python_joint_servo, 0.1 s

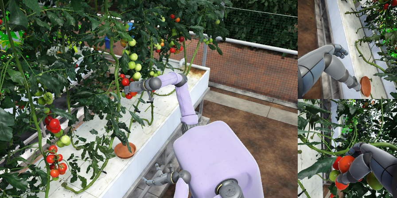R joints 22 135 41 106 -96 98 -154, 466 -423 481, 1 -71 -71, 96 -18 19, 60, tips 17 2 106, 26 78 107, 7 78 107. L joints 87 19 -73 144 -158 94 -2, 460 -45 190, 30 -94 -16, -78 -34 52, 83, tips 17 11 104, 26 -92 107, 7 -92 107. Torso joints 122. Camera 752 1020 1412, -21 -80 -56, -96 26 -1
right.servo_j([0.382, 2.359, 0.720, 1.845, -1.669, 1.718, -2.695])
right.gripper.move(0.060)
right.move_thumb(0.017, 0.002, 0.106)
right.move_index(0.026, 0.078, 0.107)
right.move_middle(0.007, 0.078, 0.107)
left.servo_j([1.517, 0.339, -1.266, 2.511, -2.756, 1.636, -0.039])
left.gripper.move(0.083)
left.move_thumb(0.017, 0.011, 0.104)
left.move_index(0.026, -0.092, 0.107)
left.move_middle(0.007, -0.092, 0.107)
torso.move(0.122)

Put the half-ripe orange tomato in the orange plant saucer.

right.servo_j([0.383, 2.356, 0.718, 1.845, -1.671, 1.718, -2.697])
right.gripper.move(0.051)
right.move_thumb(0.017, 0.007, 0.106)
right.move_index(0.026, 0.073, 0.107)
right.move_middle(0.007, 0.073, 0.107)
